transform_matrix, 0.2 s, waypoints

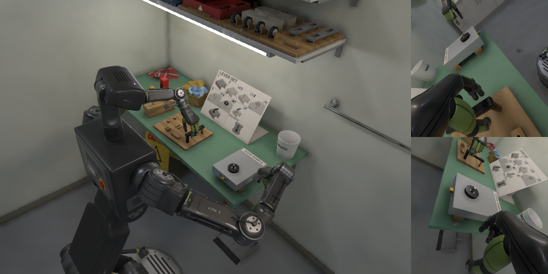R 538 -280 121, 1 0 -100, 44 90 1, 40, tips 15 9 125, 15 85 125, 6 44 74, -10 40 66, -21 39 59. L 560 268 78, 0 -2 -100, -8 100 -2, 43, tips 15 -18 124, 24 -76 125, 6 -76 125, -10 -40 66, -22 -39 60. Base. Camera -289 -797 1147, 52 58 -63, 76 -65 4
right matrix: -0.896 0.443 0.010 0.538 0.443 0.896 0.003 -0.280 -0.007 0.007 -1.000 0.121; gripper: 0.040; thumb: 0.015 0.009 0.125; index: 0.015 0.085 0.125; middle: 0.006 0.044 0.074; ring: -0.010 0.040 0.066; little: -0.021 0.039 0.059
left matrix: -0.997 -0.076 0.000 0.560 -0.076 0.997 -0.016 0.268 0.002 -0.016 -1.000 0.078; gripper: 0.043; thumb: 0.015 -0.018 0.124; index: 0.024 -0.076 0.125; middle: 0.006 -0.076 0.125; ring: -0.010 -0.040 0.066; little: -0.022 -0.039 0.060
base: 0.000 0.000 0.000

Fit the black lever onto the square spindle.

right gripper: 0.041; thumb: 0.015 0.008 0.125
left matrix: -0.997 -0.076 0.000 0.560 -0.076 0.997 -0.015 0.268 0.001 -0.015 -1.000 0.072; gripper: 0.042; middle: 0.006 -0.075 0.125; little: -0.021 -0.039 0.060
